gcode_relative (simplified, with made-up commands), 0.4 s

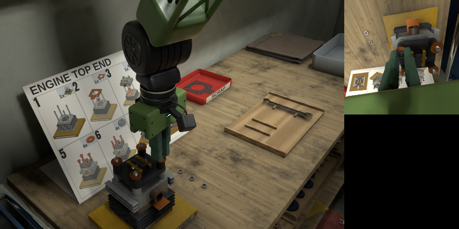R 551 75 173, 0 0 -100, -44 90 0, 12. Base. Camera 66 285 614, 76 -37 -54, -44 -90 -1

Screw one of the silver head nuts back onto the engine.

G91 G1 X-0.3 Y0.1 Z-0.3 A0.0 B0.0 C-0.2 S22.1
